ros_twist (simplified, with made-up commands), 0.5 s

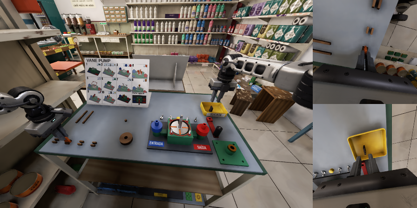R 588 -363 107, 0 0 -100, -14 -99 0, 22. L 418 390 57, 0 0 -100, -99 14 0, 5. Base. Head -3 38. Camera 126 -4 452, 79 -4 -62, -5 -100 0

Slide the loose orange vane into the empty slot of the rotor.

right_twist: {linear: {x: 0.000, y: 0.000, z: 0.000}, angular: {x: 0.00, y: 0.00, z: 0.00}}
right_gripper: {position: 0.022}
left_twist: {linear: {x: 0.012, y: -0.149, z: 0.068}, angular: {x: 0.00, y: 0.00, z: 0.03}}
left_gripper: {position: 0.000}
cmd_vel: {linear: {x: 0.000, y: 0.000}, angular: {z: 0.000}}
head: {pan: 0.00, tilt: 0.00}
